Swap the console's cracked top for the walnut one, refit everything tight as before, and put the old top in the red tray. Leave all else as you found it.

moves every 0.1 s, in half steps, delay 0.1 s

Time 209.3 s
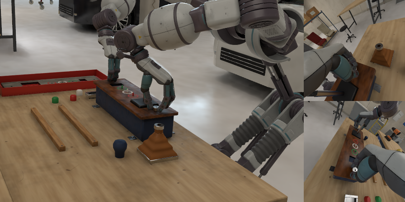C519 R464625696500600500525500403015t521539653i530574655m506575654e491528817 L510625605500600500403500523015t522460653i531424654m506424654e580532579

Rt501518495i499488496m501495498
Rt500510497i500493498m500497499 Lt500487496i499507498m500504498
R499500499500496500500t500501500i500499500m500499500 L500498503500496500500t500499500i500501500m500501500
R499500499500494500500t500500499i500501500m500501500e494518503 L500498503501494499500t500501500i500499500m500499500
Rt500500499e495524509
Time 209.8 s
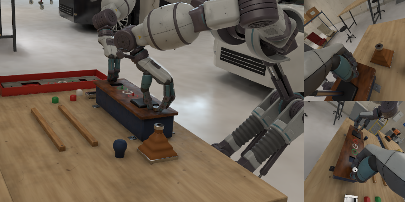C519 R464624696500600500526500404017t522537654i531574655m505575655e491529818 L510625605500600500402500522017t522461653i531423654m506424654e579532579

R499502501500498500500t500501500i500501500m500502500 L500500503500498500500t500500499i500499500m500499500
R499500501500498500500t499500500i500501500 Lt500501500m500499500
R500498500500478500500t499497500i500504500m500505500 L500500500500478500500t500504500i500496500m500496500
R499500501501440501500t500493500i499510499m500507500 L501500499500440500500t500507500i499493500m500494500
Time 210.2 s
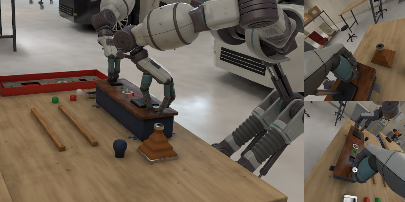C519 R464624696500600500530500405021t521536653i531576655m506578655e490533818 L510625606500600500402500518021t522463653i531421654m506422654e579533579

R496504502503412500500t500495500i499508499 L500502500501410501500i499492500
R496504499501398499500t500498500 L499502499501398501500t500503500i499497500m500497500
R499502499501394499500t500501500 L501502496503396500500i500501500
R501500499503394500500i500500501e477522392 L504500498504394501500
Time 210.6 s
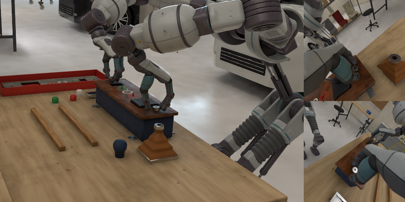C519 R463625696500600499582500443033t521531653i530585654m506584655e483546804 L509625606500600499411499454033t522469653i530414654m506416654e586536575

R501498499504394501500e486502386 L504498498503394503500
R500498497504394501500i500499500e493488384 L503498500503394503500
R499502499506394500500 L503500500503394503500
R497498497504394501500e504486416 L503498500503394503500
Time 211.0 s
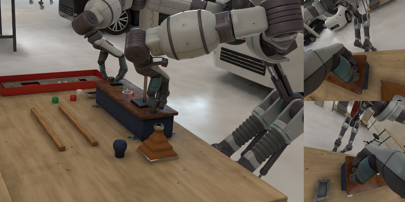C519 R463625696500600498598500519032t521532653i530584655m506584655e481545782 L510625606500600499471499404032t522469653i530416654m506416654e605539568

R499500499504396501500e508472423 L503500500503396503500
R500498497503402503500e517442434 L501498501503402503500
R500498497503408503500e519440450 L503498503503408503500
R500496497503418503500 L500498503502418504500
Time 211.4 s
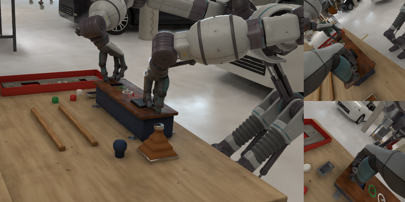C519 R462625696501600498559501581032t521532653i530584654m506584655e484536770 L510625606502600499545499411032t522469653i530416654m506416654e626542565

R499500499503428503500 L500500503502428504500
R497502500503432503500e508474494 L499500501500434503500
R500500500501438501500 L499500501500438503500e540504501
R501498499501442501500 L500498503500442503500
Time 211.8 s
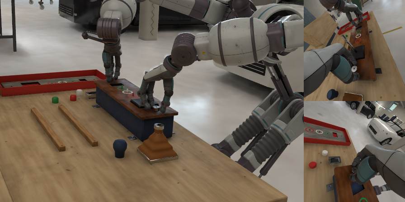C519 R462625696501600500508500600032t521532653i530584654m506584655e486531769 L510625606501600500584499446032t522469653i530416654m506416654e637543564

R501500499501444501500 L501500501499446501500
R501500499500446500500 L500500503499446501500e516496501
R499500499499444501500 L499500501499444501500e507510498
R500500497499442501500 L499500501499440501500
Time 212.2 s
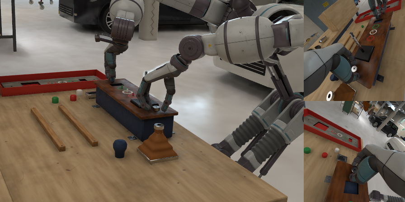C519 R462625695501600500466500594032t521532653i530584654m506584655e486528773 L510625607501600501599499486032t522469653i530416654m506416654e640543565

R501500499500442500500 L499500501499440501500
R503500500500438500500 L499498501499438501500
R501500501499432501500e501496555 L499498501499432501500
R501500501499426501500 L497500500497426500500
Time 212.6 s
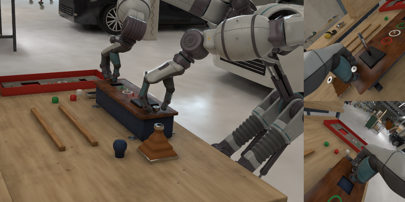C519 R463625695500600501427500568032t521532653i530584654m506584655e487525782 L510625606500600501595500532032t522469653i530416654m506416654e634538565

R501500501500420500500 L497500500499418499500
R500500500499412499500 L499500501499410499500
R501500501499404499500e511504606 L499500501499404499500
R502500504497400500500e517506611 L497500503497398497500
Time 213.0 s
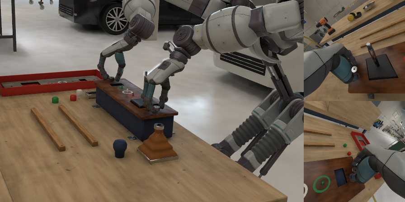C519 R463625694500600502401500511032t521532653i530584654m506584655e488525800 L510625606499600502556499583032t522469653i530416654m506416654e613525571

R503500503496402499500 L499500501497400497500
R502500504497408497500 L499500501497408497500
R500500503499416499500e517514573 L499500499500416497500
R500500500497430497500 L499500499500430497500
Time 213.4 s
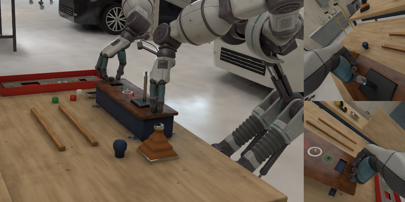C519 R464625695500600502414501450032t521532653i530584654m506584655e491527816 L509625606498600500496499600032t522469653i530416654m506416654e595519578

R500500500497442497500 L501502499500440497500
R500502503497446497500e508502524 L501502501500446497500
R497500503497452497500 L500500500500452497500
R497498500497472497500 L499500501500472497500e482508505
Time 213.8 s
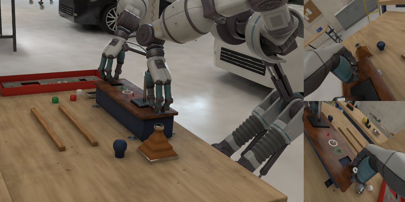C519 R464625695499600501452500413032t521532653i530584654m506584655e494528824 L509625606499600500446500584032t522469653i530416654m506416654e583519583

hold
hold
L501498499500500500500
hold
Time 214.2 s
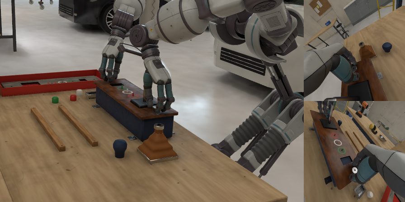C519 R464625695500600500459500409032t521532653i530584654m506584655e494529825 L509625606500600500439500579032t522469653i530416654m506416654e582520583

Rt500501500m500499500 Li500499500
R500502500500502500500t500504500i500497500m500496500 L500502500500502500500t500497500i500503500m500503500
R500500500500504500500t500505500i500496500m500495500e499506501 L500502500500504500500t500496500i500504500m500505500
R500500500500506500500t500505500i500495500m500495500e496518504 L500500500500504500500t500496500
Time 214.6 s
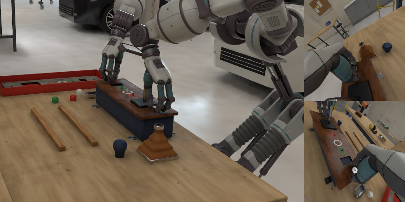C519 R464625695500600500458500409028t521534653i530582654m506582655e493529825 L509625606500600500440500580029t522467653i530417654m506418654e582520583

Rt500505500i500495500m500495500e496520507 L500500500500504500500t500497500i500504500m500505500
Rt500499500i500495500m500495500 L500500500t500497500i500504500m500505500
Rt500499500i500495500m500494500 Lt500497500i500504500m500505500
R500500500500502500500t500503499i500499499m500499499 L500500500500502500500t499497500i500499500m500502500
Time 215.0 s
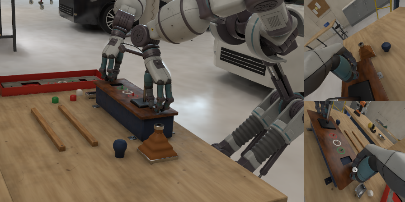C519 R464625695500600500455500410020t521536654i530577655m505576655e493532826 L509625606500600500442500581020t522463653i530422655m506424655e582519583

R500500500t501513497i500494498m501497498 Lt499500500i500501500
R501500501500518500500t502522494i500489496m501494497e496520504 L499500501500516500500t501491497i500506498m500503498
R500500500500542500500t502522493i500488496e489544503 L500500500500542500500t502484495i499511496m501506497
R499498499500556500500t503522493i500488496m500492497 L500500500500558500500t501487497i499509498m501505498
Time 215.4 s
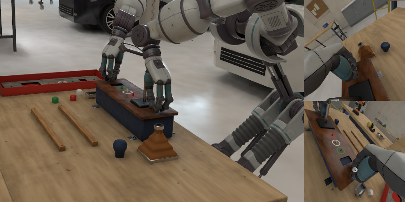C519 R464625695501600500446500416016t521539653i530575654m506576655e492536827 L509625606500600500450500586016t522461652i530423654m505425654e585519582

R498498496500564503500t503523492i499486495m500491496 L500498500500564500500t501485496i499509497m501506498
R498500496501576501500 L500498500500574500500t501483495i500511497
R497498497500584500500 L500500500500584500500t501480494i500513496m500508497
R497498497501592501500 L501500499501592501500t501479493
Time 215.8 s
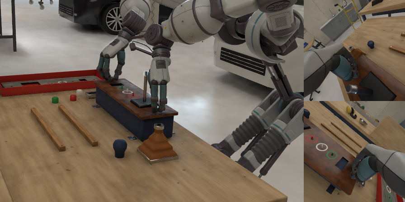C519 R463625695501600500415501447015t522540653i530575654m505575654e490537821 L509625606501600500492500600015t522461653i530424654m506425654e593519579

R497498497501600501500e479480390 L501500499501600501500
R497498497501600501500 L501500499500600503500m501507497
R497498497503596500500 L501500499500594503500e626572458
R496498499503590500500 L501500499501588501500
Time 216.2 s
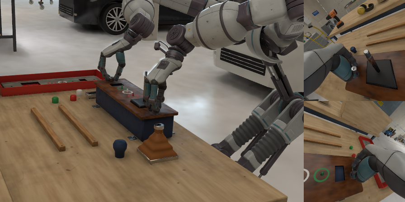C519 R463625695500600498403501525015t522540653i530575654m505575654e484536797 L510625607501600499567500574015t522461653i530425654m505426654e622530568

R497498500503582500500e495496411 L501500499501582501500
R497498500504578498500e504474419 L500500497501578501500
R497498500504570498500e512458422 L500500497501570501500e555528494
R499498501503562500500e512466437 L500500497503562500500
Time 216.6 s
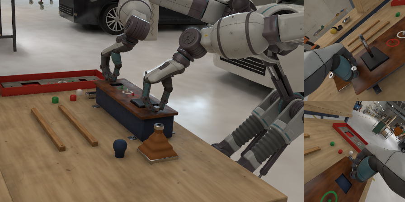C519 R462625695500600499435501576015t522540653i530575654m505575654e485532780 L510625607501600499598500521015t523461653i531425654m505426654e637539565

R499498501501558499500 L500500497503556500500
R499498501501558499500e493528475 L499500499503554500500
R499498501501556499500t501523492m501493497 L499500499503554500500
R499498501500554500500 L497500497503556500500e495530493
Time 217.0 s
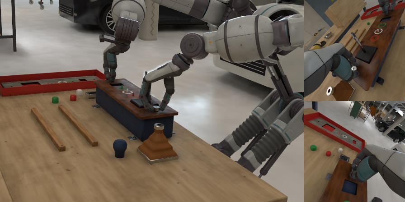C519 R462625695500600500469500595015t522540653i530575654m505574654e484534774 L510625607500600499599500483015t523460653i531425654m505426654e640540565

R500498503500554500500 L497500497501556499500e487540491
R500498503501556499500 L498500496501556499500
R500500503500560497500 L499500499501560499500
R500498503499564499500 L497500500501564499500
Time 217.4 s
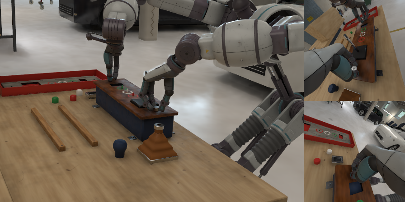C519 R462625696500600500517500599015t522540653i530575654m505575654e483540771 L510625606500600499579500439014t524460653i531425654m505426654e635546564

R500498503499568499500e496514502 L497500500501566499500
R503500503499576499500 L497500500501576499500t499479492
R503500503500586500500 L496500499500586497500
R503500503499594499500 L496500499501596496500
